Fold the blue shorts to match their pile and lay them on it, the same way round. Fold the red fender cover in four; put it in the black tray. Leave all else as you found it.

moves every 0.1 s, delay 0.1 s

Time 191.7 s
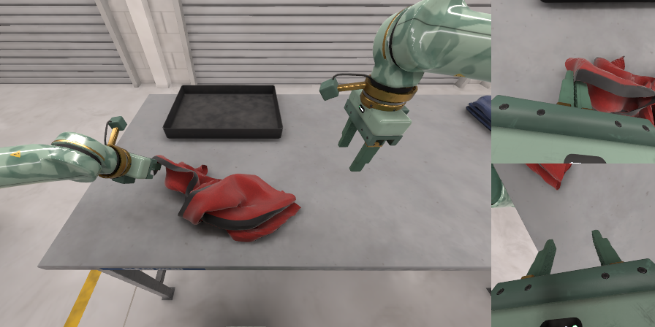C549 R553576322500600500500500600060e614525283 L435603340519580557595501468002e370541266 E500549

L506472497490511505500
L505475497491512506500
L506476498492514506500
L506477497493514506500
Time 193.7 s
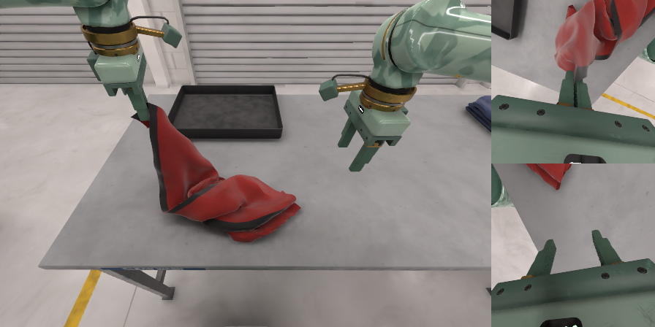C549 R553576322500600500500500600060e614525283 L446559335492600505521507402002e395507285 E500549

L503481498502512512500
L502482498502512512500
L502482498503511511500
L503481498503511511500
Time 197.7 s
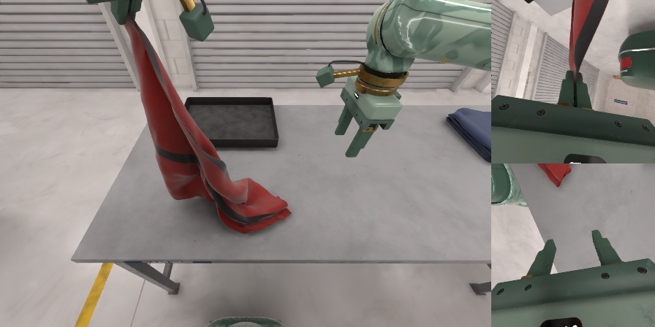C549 R553574330500600501500499600060e611525288 L453518339442557557430500429002e420480277 E500549

R500481499e497480497 L500481499e501481496
R499480499e497480497 L500480499e501480496
R499479500e497479497 L500478499e501479496
R500478499e497479497 L500478499e501479496
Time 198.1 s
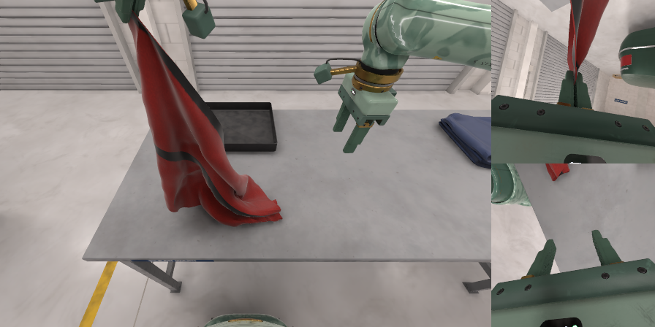C549 R553574334500600501499499600060e610525289 L453519342442557557430500429002e421481279 E500549

R500479499e498480497 L500479499e501480497
R500479500e498479497 L500478500e501480497
R500479500e498479497 L500479500e501480497
R500478499e498479498 L500478499e501479496
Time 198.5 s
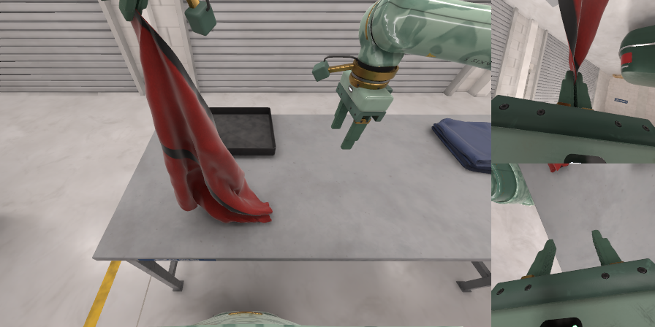C549 R553574337500600501500499600060e609525291 L453519345442557557430500429002e421481280 E500549

R500479499e498479498 L500478499e501479496
R500480499e498479498 L500479499e501480497
R500480500e498480498 L501481500e501481498
R500480500e498481499 L501481500e501481498
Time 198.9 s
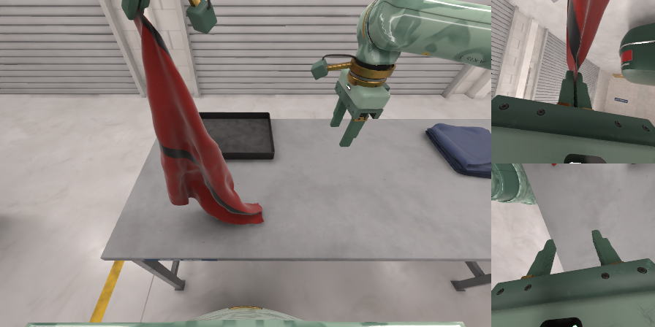C549 R553575339500600501500499600060e608525292 L453519348442557558430500429002e422481281 E500549

R500480500e498481499 L500480500e500481498
R500478499e498479498 L500478499e500480497
R500479499e498480499 L500478499e501480497
R500480499e498481499 L500479499e501480498
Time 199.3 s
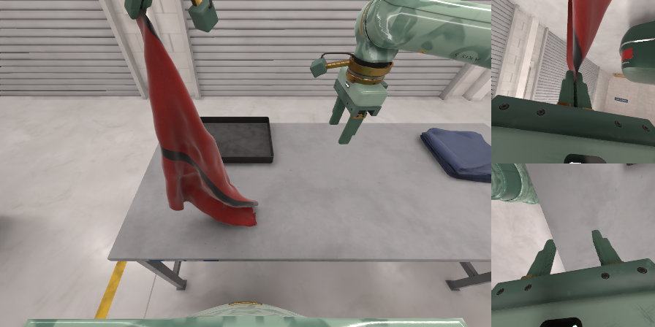C549 R553574341500600501499499600060e607525293 L453519350442557557430500429002e423482282 E500549

R500481500e498481499 L500481500e500480498
R500479500e498479499 L500480500e500480498
R500480500e498480499 L500480500e500480498
R500480499e498480499 L500479499e500480498
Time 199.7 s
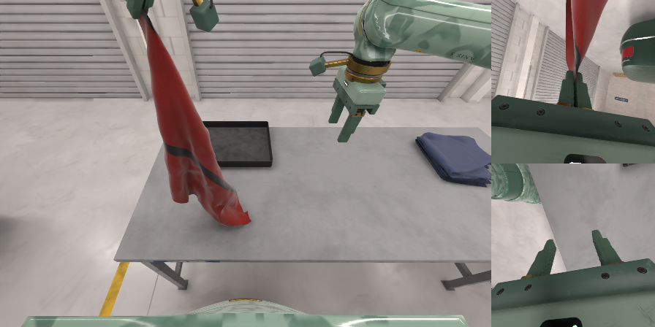C549 R553575342500600501500499600060e607525294 L453519351442557558430500429002e423482283 E500549

R500481499e498481500 L500480499e500480498
R500480499e498481500 L500480499e500480499
R500478500e498479500 L500478500e500479498
R500479500500500500500e498479500 L500478500e500479498
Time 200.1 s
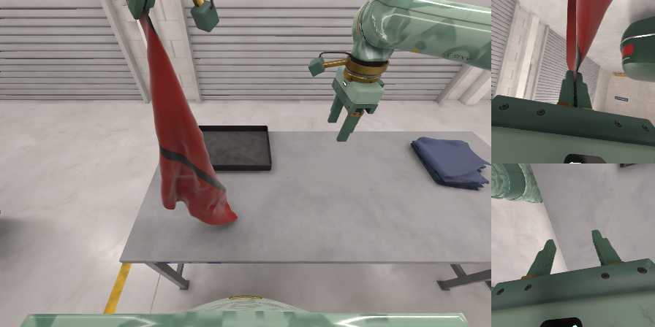C549 R553575343500600501500499600060e606526295 L453520352442557558430500429002e424482283 E500549

R500479499e498480500 L500479499e500479499
R500479499e499480500 L500479499e500479499
R500479500e499479500 L500478499e501479499
R500479500e499480500 L500479500e501479499
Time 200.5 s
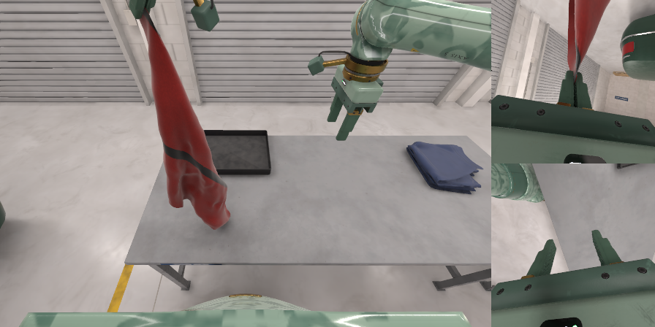C549 R553575344500600500499500600060e606526295 L453520353442557558430500429002e424482284 E500549

R500479499e499480500 L500479500e501479499
R500480499e499480500 L500479499e500479499
R500481499e499480500 L500480499e500479499
R500483499e499482500 L500483499e500480500
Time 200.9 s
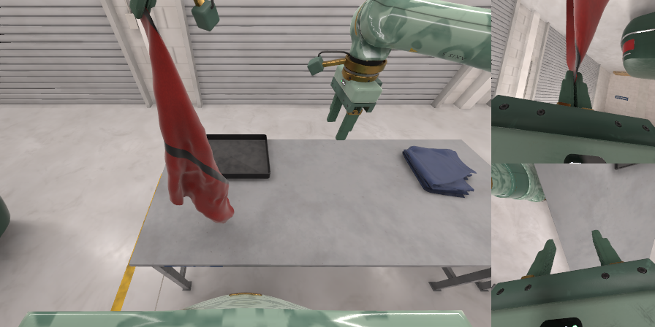C549 R553575345500600500499500600060e606526295 L453520354442557558430500429002e424482284 E500549

R500487499e500485501 L500487499e500482500
R500490500e500490501 L500490499e500487500
R500493500e499494501 L500493500e500493499
L500495500e500497499
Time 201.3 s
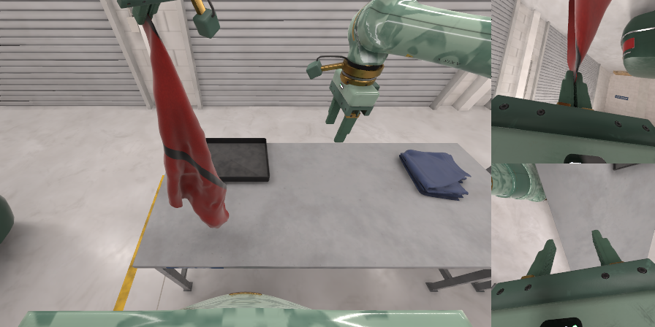C549 R553577345500600500500500600060e606527296 L453522354442557558430500429002e424481284 E500549

Le500499499
R500498499
hold
hold
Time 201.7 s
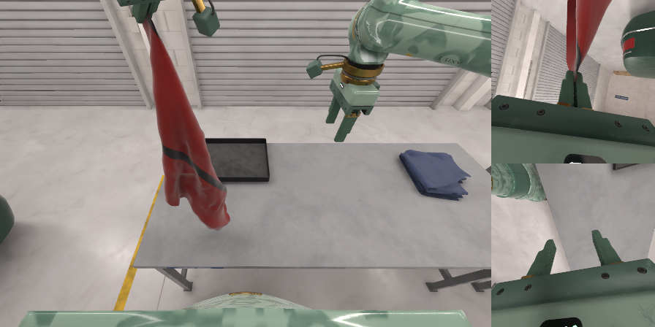C549 R553577345500600500499500600060e606526296 L453522354442557558430500429002e424481284 E500549

hold
hold
hold
hold
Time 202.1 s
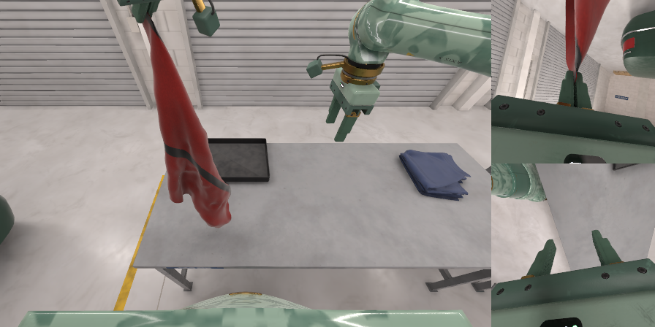C549 R553577345500600500500500600060e606526296 L453521354442557558430500429002e424481284 E500549

hold
hold
hold
hold
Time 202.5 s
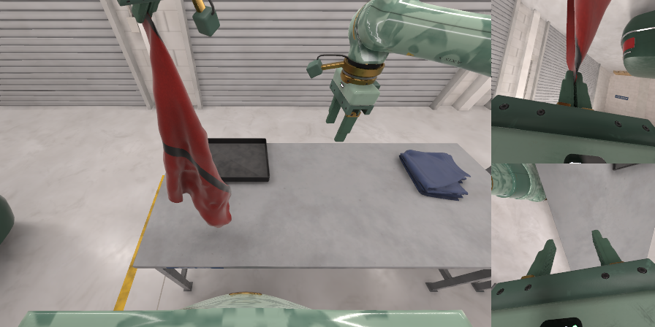C549 R553577345500600500500500600060e606526296 L453521354442557558430500429002e424481284 E500549

hold
hold
hold
hold
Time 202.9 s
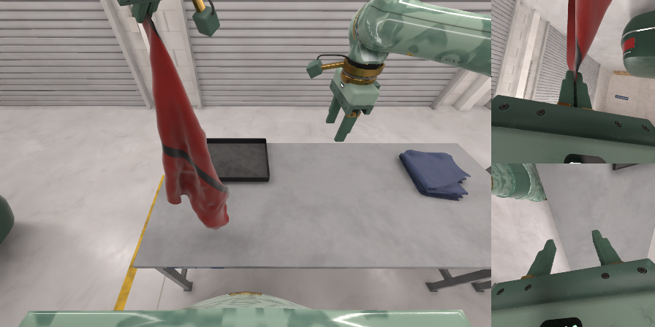C549 R553577345500600500500500600060e606526296 L453521354442557558430500429002e424481284 E500549

hold
hold
hold
hold
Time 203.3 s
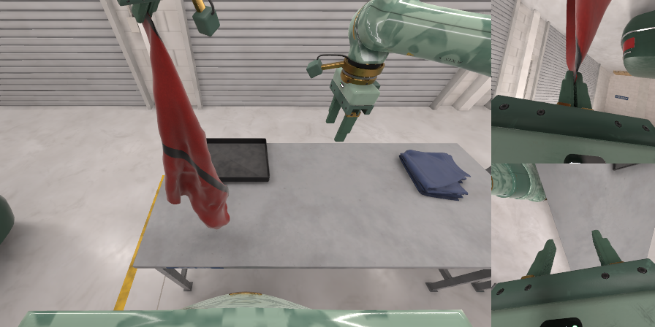C549 R553577345500600500500500600060e606526296 L453521354442557558430500429002e424481284 E500549

hold
hold
hold
hold
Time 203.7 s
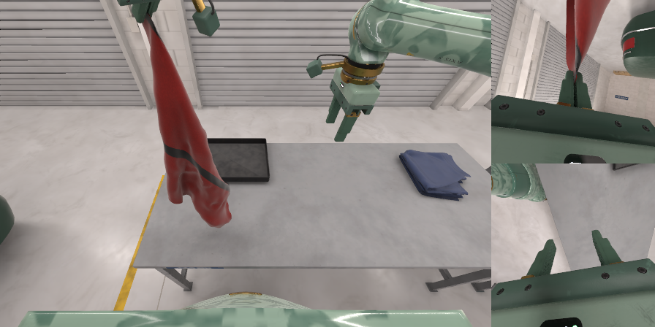C549 R553577345500600500500500600060e606526296 L453521354442557558430500429002e424481284 E500549

hold
hold
hold
hold
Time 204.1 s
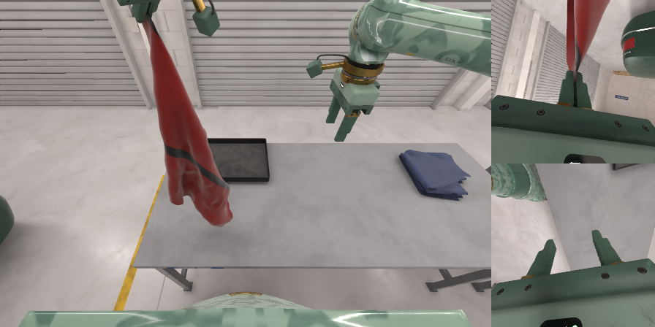C549 R553577345500600500500500600060e606526296 L453521354442557558430500429002e424481284 E500549

hold
hold
hold
hold
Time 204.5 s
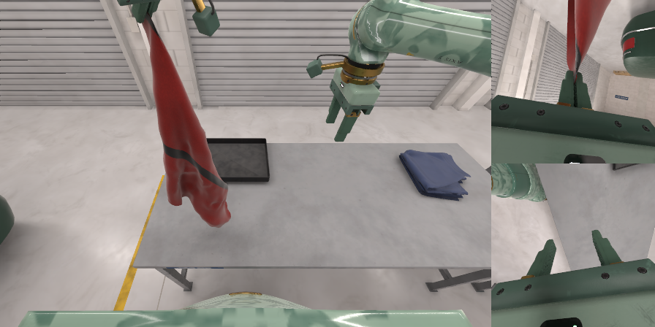C549 R553577345500600500500500600060e606526296 L453521354442557558430500429002e424481284 E500549

hold
hold
hold
hold
R498506496500501502500 L502500498499498497500
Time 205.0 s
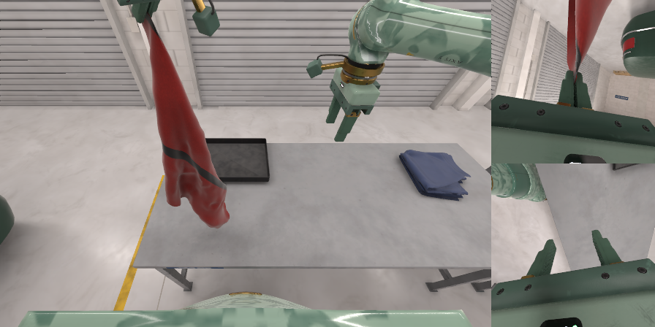C549 R553577345500600500500500600060e606526296 L453521354442557558430500429002e424481284 E500549

R496512493501503504500 L503501498499495494500
R495518489503505507500 L504502497499492491500
R494522487504506508500 L505502497499490489500
R493524486503507509500 L506502496498489488500
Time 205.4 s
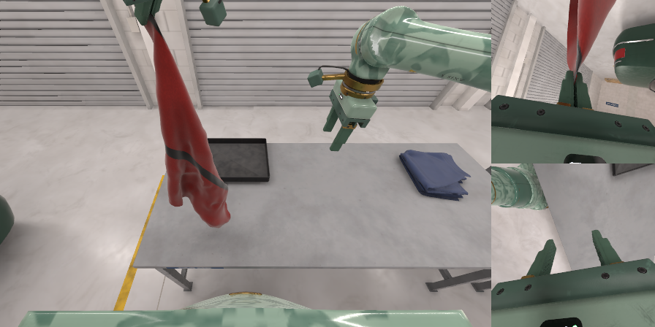C549 R551583342493600503505497600060e609530294 L454522354443564551437506423002e426480284 E500549

R493524486503507509500 L506503496498489488500
R493524486504507509500 L505503497499489488500
R492524486504507509500 L506503497499489488500
R492523487503507509500 L506502497498489488500
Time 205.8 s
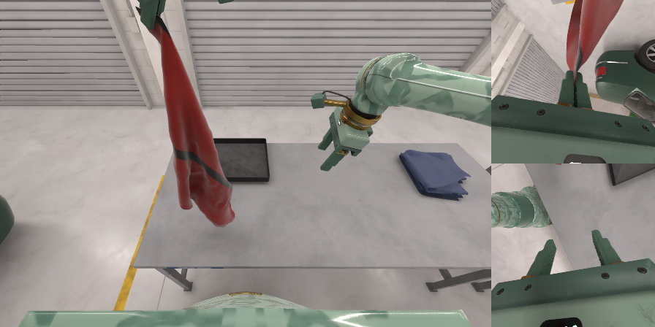C549 R548594336481598510517493598060e616538288 L456524353448575540453514413002e429480284 E500549

R493523487503506509500 L506502497498489488500
R493523486503506509500 L506502497499489489500e501503504
R493523486504507509500 L507503497499489489500e498506506
R493523486504507509500 L506502497499489488500e498505505
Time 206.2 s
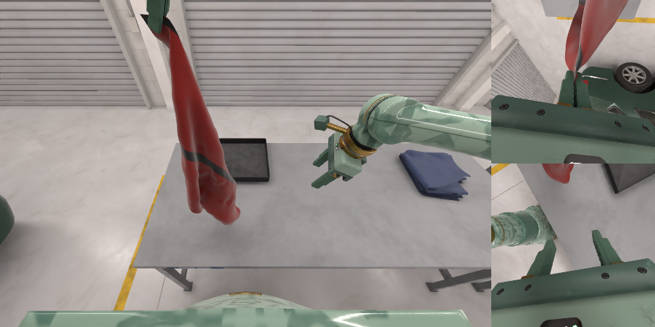C549 R545605330469594517527491596060e621546282 L459525352456584530471519406002e431481285 E500549

R493524486503507509500 L506502497498489488500e497505505
R493523486503507509500 L507502497498489488500e495506506
R493523487504507509500 L507502498499489488500e495505505
R494523487504507509500 L507502498499489488500
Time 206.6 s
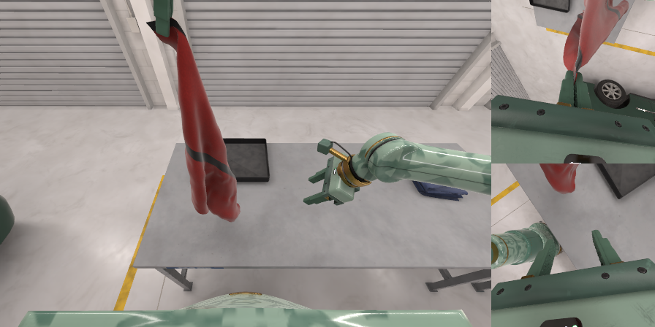C549 R542615325460588526539491592060e625552275 L462527351468592522491520402002e429483288 E500549

R494523487503506509500 L507502497499489488500
R494523487503507509500 L507501497499489488500e493507505
R493522487504507509500 L507501498498489488500e491508506
R493522487504507508500 L507502498498490488500e492507505
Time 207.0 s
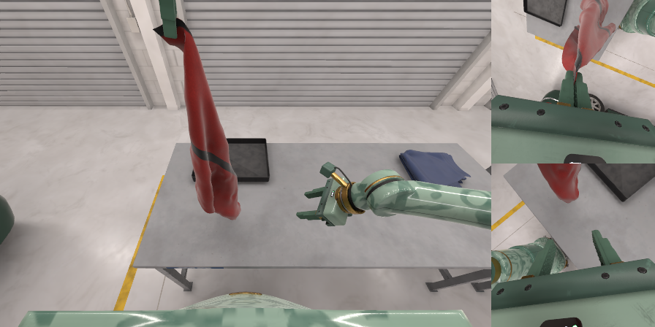C549 R539625319451580535549492587060e627559268 L465527350482597516511518402002e427485289 E500549

R494523487504507508500 L507501498499489488500e490507504
R494523487504507509500 L507502498498489488500e489509505
R495522487504507509500 L508501498498489488500e489508505
R494522487504507509500 L508501498499489488500e488507503
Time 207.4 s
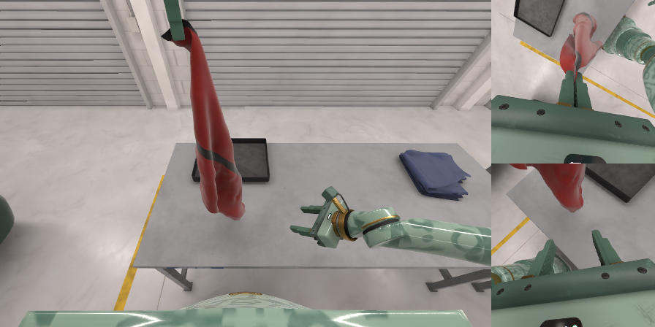C549 R537636314446571545559495580060e627568261 L469528349497599511529511405002e423489291 E500549

R494522488504507508500 L508500498499490488500e488508503
R494520489504506508500 L507500499499490489500e488510504
R496518490504505507500 L506501499499491490500e489508503
R497514492503504505500 L505500499499493492500e491506502
